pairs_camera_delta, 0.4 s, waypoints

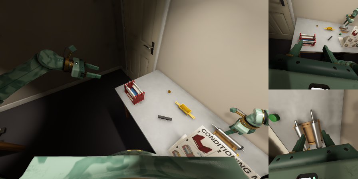R 639 273 600, 0 65 76, 84 -41 35, 56. L -213 -100 517, 76 11 64, 39 71 -59, 70. Base. Head 0 50. Camera 733, 0 -64 -77

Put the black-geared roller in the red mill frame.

R: position x=+9 y=+42 z=+53 rotation rx=+0.1 ry=-0.1 rz=+0.0 | L: position x=+0 y=+0 z=+0 | head pan=+0.0 tilt=-0.1
